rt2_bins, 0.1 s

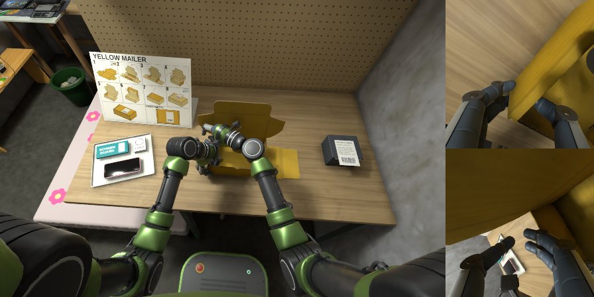R 581 102 113, 40 59 -70, -39 -58 -71, 14, tips 0 -16 145, 12 14 146, -12 15 147. L 482 81 31, 1 -7 -100, 54 -84 6, 5, tips 0 11 143, 12 -14 146, -12 -9 144. Base. Camera 101 5 829, 51 4 -86, 7 -100 0

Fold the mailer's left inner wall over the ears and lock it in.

0 128 128 128 128 128 128 227 128 128 128 128 128 128 128 128 128 128 128 128 128 128 128 255 128 128 128 128 128 128 128 128 128 128 128 128
